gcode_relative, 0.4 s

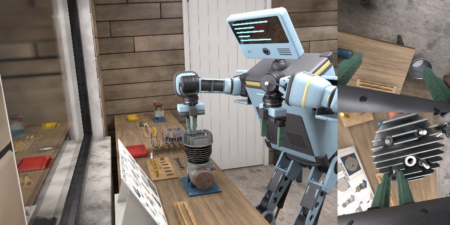R 522 -120 282, -1 0 -100, -94 34 1, 14. L 390 205 302, 0 -1 -100, 34 94 -1, 110. Base. Camera 1253 959 672, -49 -84 -23, -86 51 -6

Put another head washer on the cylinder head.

T1 G91 G1 X-4.5 Y-1.7 Z-6.9 A0.2 B-0.5 C-0.5 S0.0
